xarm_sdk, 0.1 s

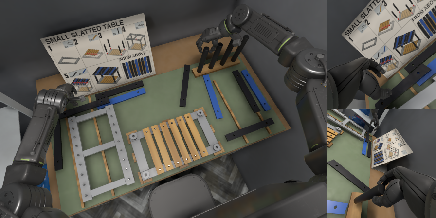R 661 -274 191, 0 -1 -100, 50 87 0, 28, tips 13 17 105, 20 58 106, 5 58 105, -8 34 55, -18 32 50. L 655 318 137, 0 0 -100, -100 0 0, 38, tips 13 -14 104, 20 -65 105, 6 -64 105, -9 -34 55, -19 -34 49. Base. Camera 211 103 847, 35 -15 -92, -35 -94 2
right.set_servo_cartesian([661.3, -274.1, 191.3, -179.8, 0.2, 150.0])
right.set_gripper_position(299)
right.move_thumb(12.8, 17.2, 104.8)
right.move_index(20.1, 58.1, 105.5)
right.move_middle(5.4, 58.3, 105.3)
right.move_ring(-8.2, 33.6, 55.3)
right.move_little(-18.0, 32.5, 50.1)
left.set_servo_cartesian([655.0, 318.3, 136.9, -179.9, 0.1, -90.3])
left.set_gripper_position(402)
left.move_thumb(13.1, -13.7, 104.5)
left.move_index(20.5, -64.6, 105.3)
left.move_middle(5.5, -64.3, 104.9)
left.move_ring(-8.5, -34.2, 55.3)
left.move_little(-18.5, -33.5, 49.2)
base.move(0.0, 0.0, 0.0)

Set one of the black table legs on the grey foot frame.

right.set_servo_cartesian([661.2, -273.9, 186.4, -179.8, 0.2, 150.2])
right.set_gripper_position(200)
right.move_thumb(12.8, 22.2, 104.8)
right.move_index(20.1, 52.1, 105.5)
right.move_middle(5.4, 53.2, 105.3)
right.move_ring(-8.3, 33.6, 55.3)
right.move_little(-17.8, 32.4, 50.2)
left.set_servo_cartesian([655.0, 318.5, 136.8, -179.9, 0.2, -90.3])
left.set_gripper_position(400)
left.move_thumb(13.2, -13.6, 104.5)
left.move_index(20.5, -64.7, 105.3)
left.move_middle(5.5, -64.4, 104.9)
left.move_ring(-8.3, -34.4, 55.3)
left.move_little(-18.4, -33.5, 49.0)
base.move(-0.1, -0.2, 0.0)
